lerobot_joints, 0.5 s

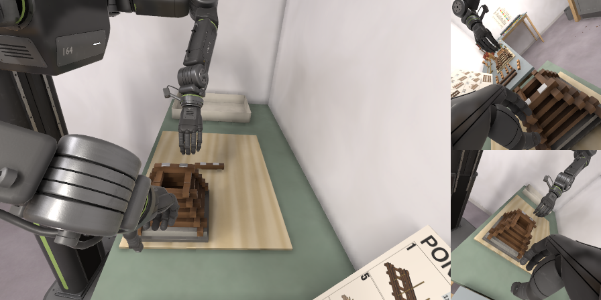R joints 86 78 -107 90 129 -66 -93, 424 -380 241, 0 0 -100, 0 100 0, 28, tips 13 19 105, 18 60 106, 3 59 105, -11 60 102, -23 61 92. L joints 95 22 -130 111 56 -17 30, 394 -26 186, 1 0 -100, -15 99 0, 27, tips 12 -19 105, 18 -59 106, 3 -59 105, -10 -60 103, -24 -61 92. Torso joints 927. Base. Camera 557 -619 556, -7 85 -52, 99 13 8
{"right_j1.pos": 86.1, "right_j2.pos": 77.9, "right_j3.pos": -106.8, "right_j4.pos": 90.0, "right_j5.pos": 129.1, "right_j6.pos": -65.9, "right_j7.pos": -93.4, "right_grip.pos": 34, "right_thumb_x.pos": 12.7, "right_thumb_y.pos": 19.2, "right_thumb_z.pos": 104.7, "right_index_x.pos": 18.0, "right_index_y.pos": 59.7, "right_index_z.pos": 105.8, "right_middle_x.pos": 3.3, "right_middle_y.pos": 59.1, "right_middle_z.pos": 105.0, "right_ring_x.pos": -10.9, "right_ring_y.pos": 59.7, "right_ring_z.pos": 102.3, "right_little_x.pos": -23.3, "right_little_y.pos": 61.4, "right_little_z.pos": 91.8, "left_j1.pos": 95.1, "left_j2.pos": 21.6, "left_j3.pos": -130.5, "left_j4.pos": 111.1, "left_j5.pos": 55.6, "left_j6.pos": -16.9, "left_j7.pos": 30.3, "left_grip.pos": 33, "left_thumb_x.pos": 12.3, "left_thumb_y.pos": -19.3, "left_thumb_z.pos": 104.8, "left_index_x.pos": 17.7, "left_index_y.pos": -58.8, "left_index_z.pos": 105.7, "left_middle_x.pos": 3.2, "left_middle_y.pos": -58.8, "left_middle_z.pos": 105.1, "left_ring_x.pos": -10.3, "left_ring_y.pos": -60.0, "left_ring_z.pos": 102.6, "left_little_x.pos": -23.5, "left_little_y.pos": -60.7, "left_little_z.pos": 92.0, "t1.pos": 927.4, "forward.pos": 0.0, "left.pos": 0.0, "turn_left.pos": 0.0}

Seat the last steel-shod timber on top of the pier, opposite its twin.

{"right_j1.pos": 86.0, "right_j2.pos": 77.9, "right_j3.pos": -106.8, "right_j4.pos": 89.9, "right_j5.pos": 129.1, "right_j6.pos": -66.0, "right_j7.pos": -93.6, "right_grip.pos": 34, "right_thumb_x.pos": 12.9, "right_thumb_y.pos": 19.9, "right_thumb_z.pos": 104.7, "right_index_x.pos": 18.0, "right_index_y.pos": 59.7, "right_index_z.pos": 105.8, "right_middle_x.pos": 3.3, "right_middle_y.pos": 59.3, "right_middle_z.pos": 105.8, "right_ring_x.pos": -10.9, "right_ring_y.pos": 59.8, "right_ring_z.pos": 102.3, "right_little_x.pos": -23.3, "right_little_y.pos": 60.7, "right_little_z.pos": 91.8, "left_j1.pos": 96.6, "left_j2.pos": 26.7, "left_j3.pos": -147.0, "left_j4.pos": 103.7, "left_j5.pos": 58.2, "left_j6.pos": 0.8, "left_j7.pos": 22.0, "left_grip.pos": 34, "left_thumb_x.pos": 12.5, "left_thumb_y.pos": -19.1, "left_thumb_z.pos": 104.8, "left_index_x.pos": 17.7, "left_index_y.pos": -59.0, "left_index_z.pos": 105.7, "left_middle_x.pos": 3.3, "left_middle_y.pos": -58.6, "left_middle_z.pos": 105.1, "left_ring_x.pos": -10.3, "left_ring_y.pos": -60.1, "left_ring_z.pos": 102.5, "left_little_x.pos": -23.5, "left_little_y.pos": -61.0, "left_little_z.pos": 92.1, "t1.pos": 927.4, "forward.pos": -0.1, "left.pos": 0.0, "turn_left.pos": 0.0}
